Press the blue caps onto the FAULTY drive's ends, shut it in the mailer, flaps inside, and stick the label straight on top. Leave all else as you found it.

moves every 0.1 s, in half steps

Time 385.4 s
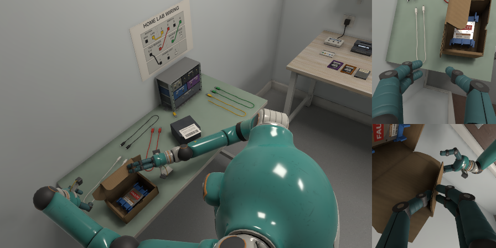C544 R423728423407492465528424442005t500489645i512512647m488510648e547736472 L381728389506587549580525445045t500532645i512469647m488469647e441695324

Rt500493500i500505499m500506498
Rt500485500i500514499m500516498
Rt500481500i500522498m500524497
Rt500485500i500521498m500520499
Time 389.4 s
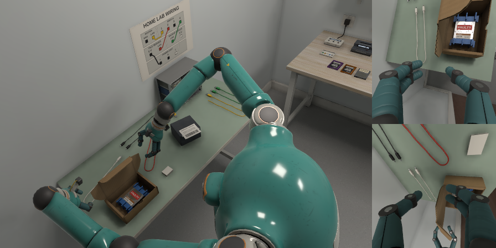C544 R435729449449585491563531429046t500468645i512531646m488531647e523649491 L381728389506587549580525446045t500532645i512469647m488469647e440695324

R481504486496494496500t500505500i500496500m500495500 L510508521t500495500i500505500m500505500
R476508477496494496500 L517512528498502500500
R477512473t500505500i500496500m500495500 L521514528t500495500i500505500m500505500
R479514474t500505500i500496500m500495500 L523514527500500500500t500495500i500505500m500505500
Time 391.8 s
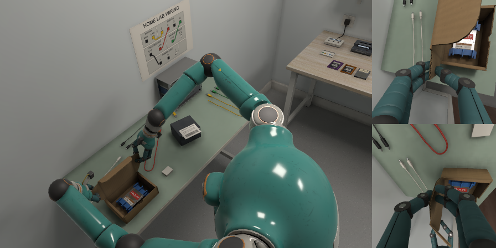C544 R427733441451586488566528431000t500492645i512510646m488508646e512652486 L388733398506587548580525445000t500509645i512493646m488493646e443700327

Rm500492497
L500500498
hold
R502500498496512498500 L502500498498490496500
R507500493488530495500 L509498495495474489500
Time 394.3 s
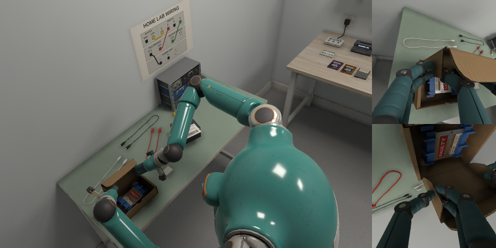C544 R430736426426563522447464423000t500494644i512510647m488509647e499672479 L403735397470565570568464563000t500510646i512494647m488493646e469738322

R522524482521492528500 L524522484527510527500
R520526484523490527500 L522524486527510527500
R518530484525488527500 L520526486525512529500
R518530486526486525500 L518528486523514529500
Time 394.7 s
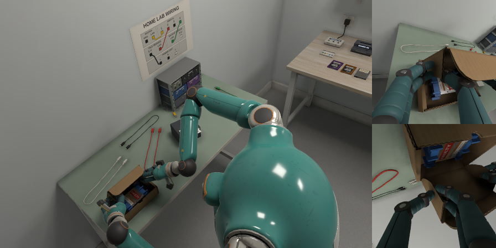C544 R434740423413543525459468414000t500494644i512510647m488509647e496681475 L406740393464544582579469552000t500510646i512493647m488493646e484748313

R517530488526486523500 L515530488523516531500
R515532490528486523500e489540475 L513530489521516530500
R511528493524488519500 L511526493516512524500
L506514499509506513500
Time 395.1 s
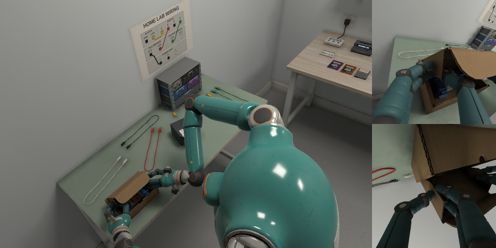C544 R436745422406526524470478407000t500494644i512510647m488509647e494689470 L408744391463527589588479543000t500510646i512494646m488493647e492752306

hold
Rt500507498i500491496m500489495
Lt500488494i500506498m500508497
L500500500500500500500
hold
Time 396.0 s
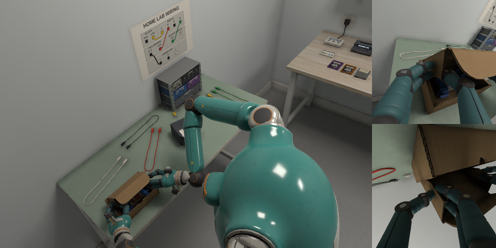C544 R436745422406526524470478407000t500494645i512510647m488509647e494690470 L408744390462526589588480544000t500510646i512494646m488493647e494752306

Rt500506498m500488494
hold
Lt500491496i500503499m500506498
L504502502500504498500t500497499i500501500m500502500
L506502505500506498500t500501500i500499500m500499500
Lt500502500i500498500m500498500
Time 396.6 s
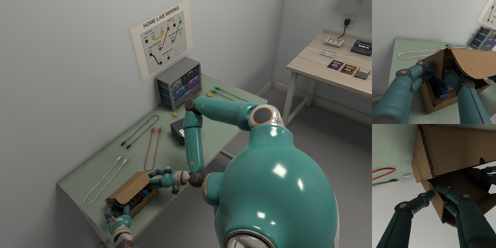C544 R436745422406526524470478407000t500494645i512510647m488509647e494690470 L408744391463526589588480542002t500511646i512493647m488492647e493752306

Lt500503500i500497500m500497500
Lt500504500i500495500m500496500
Lt500512499i500486499m500486499
Lt500519499i500475499m500476499
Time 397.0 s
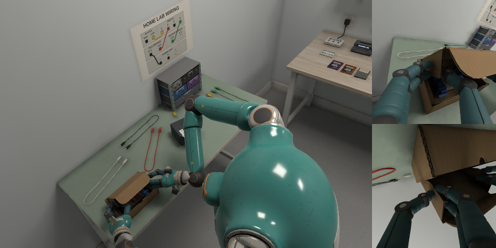C544 R436745422406526524470478407000t500494645i512510647m488509647e494690470 L409745391464526590589479541013t500516646i512487647m488486647e493752306

Lt500524499i500471499m500466497
Li500480500m500476499
Li500491500m500490500
Lm500501501
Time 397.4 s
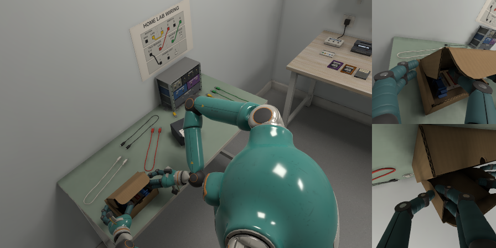C544 R436745422406526524470478407000t500494645i512510647m488509647e494690470 L409745391464526590589479541063t500539645i512461646m488457645e493752306

Lm500504501
L502500498
L507500493
L514502485
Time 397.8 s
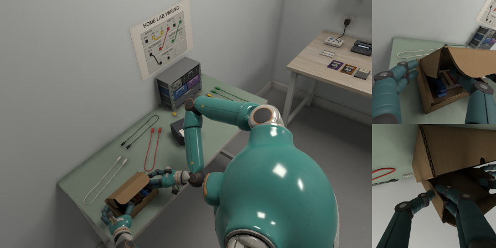C544 R436745422406526524470478407000t500494645i512510647m488509647e494690470 L409745390464526590589479541062t500540645i512461646m488461646e494752305

L519502476
L528500463
Ri500491495m500487493 L527494451
L504484442
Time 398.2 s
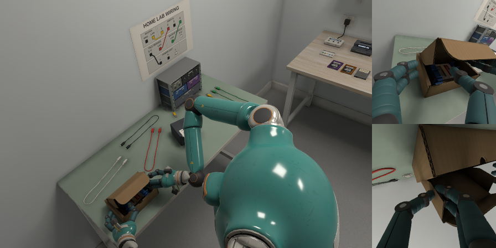C544 R436745422406526524470478407000t500494645i512510647m488509647e494690470 L414744383464526590589479542062t500540645i512461646m488461646e499753299

L478470445498504500500
L463452466486512501500
L463438490472520503500
L472430513461528504500
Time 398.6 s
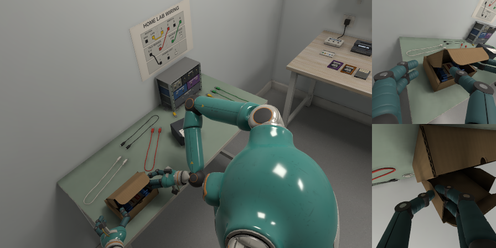C544 R436745422406526524470479407000t500494645i512510646m488509647e494690470 L409735375471535589592485536062t500540645i512461646m488461646e485748292

L483436526459532504500
L489438533459534504500
L496446536460534502500
L508464543462536502500
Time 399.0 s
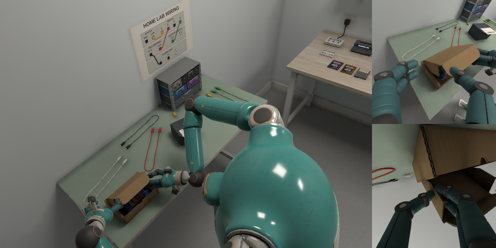C544 R436745422406526524470479407000t500494645i512510646m488509647e494690470 L407722382491560579599495515062t500540645i512461646m488461646e460730296

L521482550464540500500
L529498553466540500500
L535506554468540499500
L536510556468542497500
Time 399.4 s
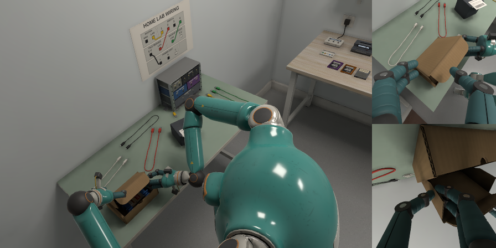C544 R436745422406526524470479407000t500494645i512510646m488509647e494690470 L413721392512579560599495487062t500540645i512461646m488461646e447715308

L538512558470542495500e472436576
L537520554476536496500e481444566
L530530543482528496500e494464556
L517532526490516497500
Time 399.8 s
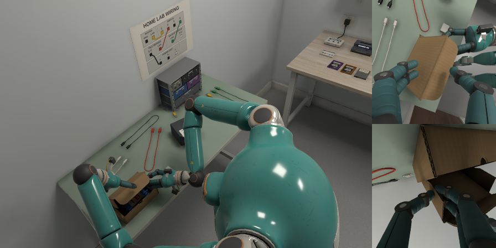C544 R436745422406526524470479407000t500494645i512510646m488509647e494690470 L421726403528588539592487462062t500540645i512461646m488461646e444704323

L505530509
L500520500
hold
hold
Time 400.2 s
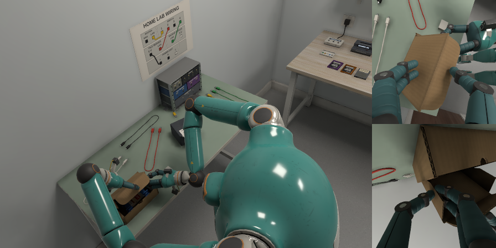C544 R436745422406526524470479407000t500494645i512510646m488509647e494690470 L422730404530588537591486460062t500540645i512461646m488461646e444705324

hold
L498500500
R500502498t500503499i500496498m500493497 L494502497498502498500
Rt500499500i500501500m500501500 L490504495496504496500
R500502498t500498500i500502500m500502500 L494508495500504500500
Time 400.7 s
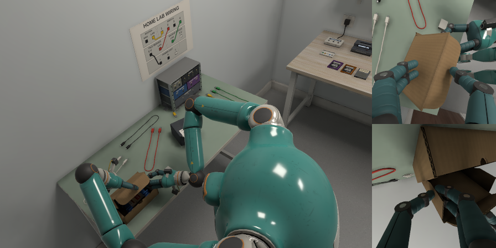C544 R436745422406526524470479407000t500493645i512510646m488510647e494690470 L421730404531588536590484459062t500540645i512461646m488461646e444703325

R502502496t500497500i500503500m500503500 L498512498504502504500
R509500491t500496500i500504500m500503500 L500510498506500505500
R518500486t500492500i500505500m500505500 L500504498506500505500
R537500472t500492500i500503500m500504500
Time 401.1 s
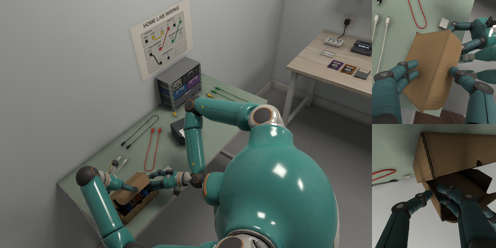C544 R438746420406526524471479407010t500487645i512514646m488514647e494691469 L421732403529588539590489458062t500540645i512461646m488461646e444706323

R556498464t500493500e490528477 L502502500
R569492477498500500500t500498500e497520490
R566488505494498495500e514502518
R541482547485492488500e545450569
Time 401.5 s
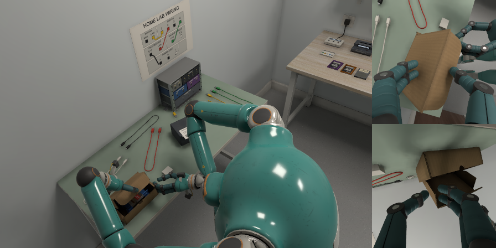C544 R452744416407528522471477407017t500482645i512516646m488516647e494695468 L421732403529588539590489458062t500540645i512461646m488461646e444706323

R512478580474486481500t500501500e577394607
R483480589468484477500e594360604
R467488583467484472500e602366583 L500504500
R451496569465486468500e589392554
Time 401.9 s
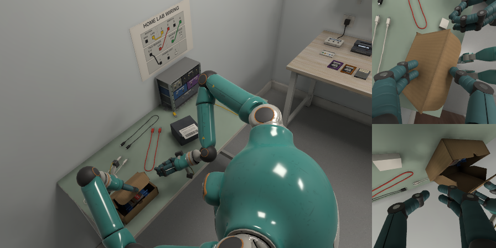C544 R450741433411546505476462411017t500483645i512516646m488516647e513669489 L421732403529588539590489458062t500540645i512461646m488461646e445706323

R436506556465486466500e562422527
R425512546464486464500e526442505
R417516542462486460500e490450485
R418524536462486458500e449456465
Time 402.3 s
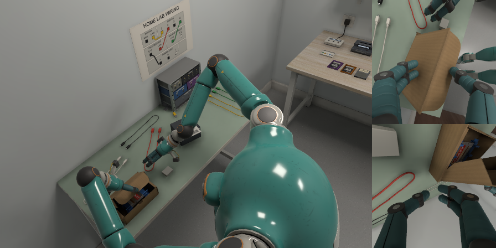C544 R435744443427566482471446421016t500483645i512516646m488516647e519656491 L421732403529588539590489458062t500540645i512461646m488461646e445706323

R417518528466488460500
R420526514470490459500
R423526482472490461500 Lt500500501
R432536455474492461500e399542409
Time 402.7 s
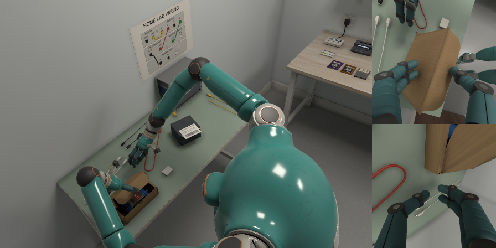C544 R418749445450577460460438432016t500483645i512516646m488516647e499651475 L421732403529588539590489458062t500540645i512461646m488461646e444706323

R440540439478494461500e420572421
R450538442485496470500e442580440
R463532454492498483500e464566460 Lt500499500
R477522467e484540480
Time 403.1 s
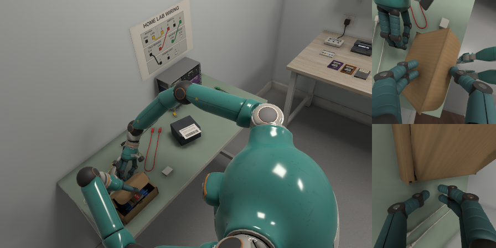C544 R407758433469580448449440438016t500483645i512516646m488516647e485667461 L421733403529588539590489458062t500540646i512461646m488461646e444707323

R496506479e500508498
R510502485e505494507
R511500491 Lt500499499
R509500495
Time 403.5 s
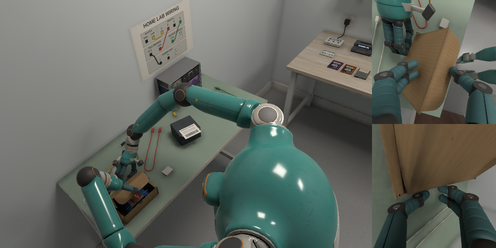C544 R408758429469580448449440438016t500483645i512516646m488516647e485667461 L421732403529588539590489458062t500540646i512461646m488461646e445706323

Lt500500499
hold
Ri500501500
hold
L500502500502496502500
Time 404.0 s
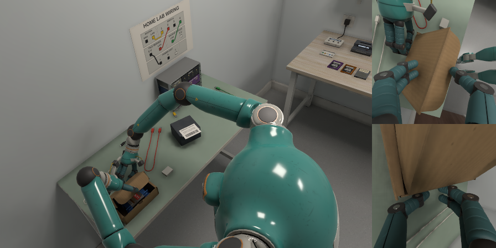C544 R408758429469580448449440438017t500483645i512516646m488516647e486666462 L421732403528588539590489458062t500540645i512461646m488461646e444706323

L502506500505492509500
L502510500509490513500
L500514502509494511500t500500501m500501501
L496516504505498507500t500500501
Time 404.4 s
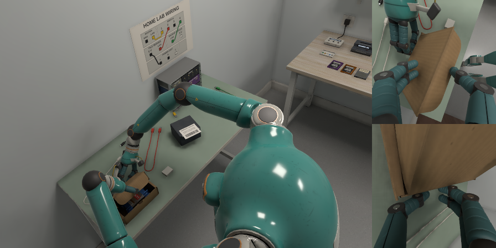C544 R408758429469580448449440438017t500483645i512516646m488516647e486666462 L421734404520587545593498463062t500540645i512461646m488461647e446711318

L495518506504500504500
L497518506506500505500
Ri500501501 L498518502505500507500m500501500
L498518502505498507500t500499500
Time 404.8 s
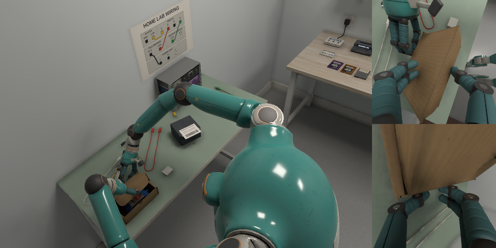C544 R408758429469580448449440438017t500483645i512516647m488516647e486666462 L420737404516586548593503463063t500541646i512461646m488461647e447713317

L498518502505498507500
L498518502505500507500t500498500
L500518502505500507500
L500514502504500504500m500500499
